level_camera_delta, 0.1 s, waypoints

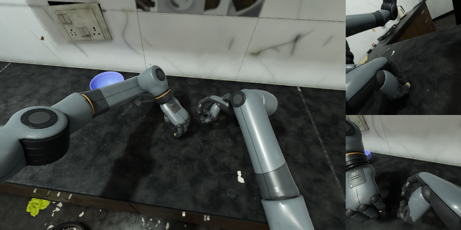R 97 525 387, -63 75 -18, -7 18 98, 2, tips 17 33 108, 25 59 109, 6 44 75, -13 40 67. L 10 566 346, 8 99 -7, -73 11 68, 0, tips 17 -38 124, 24 -55 125, 6 -44 69, -13 -41 62. Camera 584, -1 80 60, 100 1 0

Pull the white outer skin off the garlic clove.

R500500500500499499500t500500500i500500500m500500499r500500499 L500501500t501496499i500503499m500500500r500501500
